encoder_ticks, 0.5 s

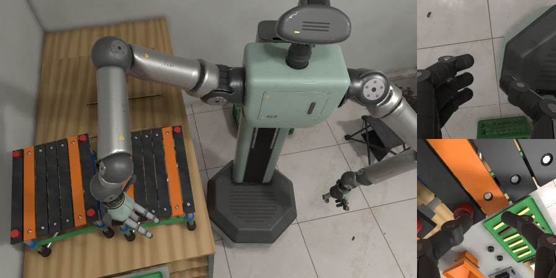R joints -16 129 2 104 -65 30 46, 440 -515 1086, 0 -4 -100, 33 94 -4, 33, tips 0 -26 143, 23 102 129, 0 25 147, -23 101 131. L joints 40 55 -132 95 -4 -31 -155, 153 355 533, 1 0 -100, 0 -100 0, 30, tips 0 25 145, 23 -23 146, 0 -23 146, -23 -23 146. Torso joints 756. Base. Camera 770 -253 2050, -54 -1 -84, -1 100 0
1870,3512,2074,3228,1305,2389,2575,33,0,-26,143,23,102,129,0,25,147,-23,101,131,2507,2671,551,3124,1997,1699,283,30,0,25,145,23,-23,146,0,-23,146,-23,-23,146,756,0,0,2048

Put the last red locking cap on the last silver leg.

2014,3523,1995,3238,1234,2433,2494,48,0,-34,145,23,102,130,0,31,147,-23,104,128,2508,2674,549,3129,2001,1695,280,30,0,24,144,23,-23,146,0,-23,146,-23,-23,146,755,0,0,2048
